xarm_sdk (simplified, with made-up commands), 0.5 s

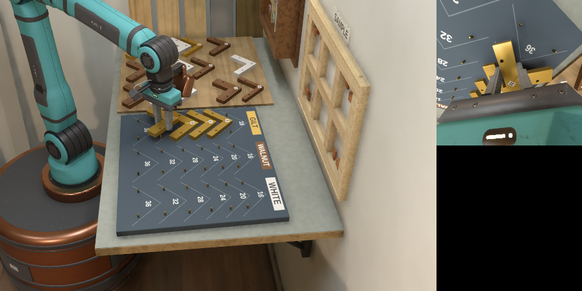R 379 -375 54, 0 0 -100, -63 78 0, 31. Camera 254 -1600 946, 18 76 -62, 97 -23 0
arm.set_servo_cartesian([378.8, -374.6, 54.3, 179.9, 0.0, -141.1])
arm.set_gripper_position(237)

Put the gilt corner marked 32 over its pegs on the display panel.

arm.set_servo_cartesian([378.2, -376.0, 50.2, 179.9, 0.0, -141.2])
arm.set_gripper_position(0)
